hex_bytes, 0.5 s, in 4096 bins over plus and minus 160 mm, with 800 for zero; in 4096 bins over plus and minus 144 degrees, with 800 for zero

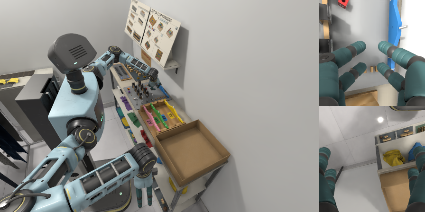R -20 659 244, 0 100 0, -20 0 98, 112, tips 19 -66 131, 19 66 131, -19 66 131, -19 -66 131. L 19 770 1093, 12 85 51, 82 -37 43, 16, tips 19 16 131, 19 -16 131, -19 -16 131, -19 16 131. Base. Camera 874, 5 67 74, 100 -7 0

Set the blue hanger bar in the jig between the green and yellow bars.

80080080080080080000080080080080080080080080080080080080079B954AC281980380EDAB800800800800800800800800800800800800800800800
